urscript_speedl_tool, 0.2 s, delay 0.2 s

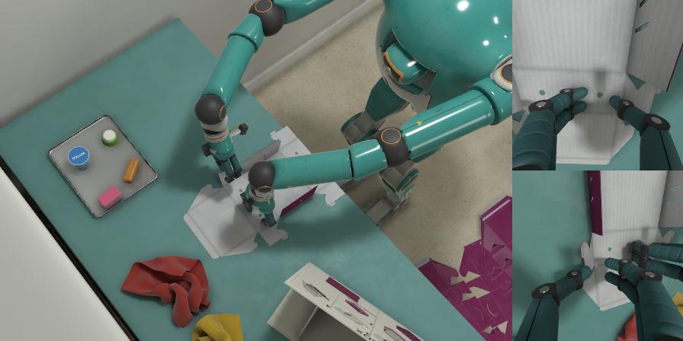R -15 1562 714, 17 96 -23, 57 -29 -77, 19, tips 0 -18 145, 12 18 147, -12 18 147. L 71 1607 614, -1 100 0, 59 0 -81, 32, tips 0 26 146, 12 -23 147, -12 -24 147. Base. Camera 1624, 4 91 42, 100 -4 0

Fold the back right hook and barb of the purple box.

speedl(in_tool([0.016, -0.048, -0.068, -0.05, 0.00, 0.00]), a=5) # right
rq_move(229) # right
set_thumb([0.000, 0.000, 0.000]) # right
set_index([0.000, -0.014, -0.003]) # right
set_middle([0.000, -0.014, -0.003]) # right
speedl(in_tool([0.000, 0.000, 0.000, 0.00, 0.00, 0.00]), a=5) # left
rq_move(186) # left
set_thumb([0.000, -0.007, -0.003]) # left
set_index([0.000, 0.000, 0.000]) # left
set_middle([0.000, 0.005, 0.001]) # left
set_base([0.000, 0.000, 0.00])
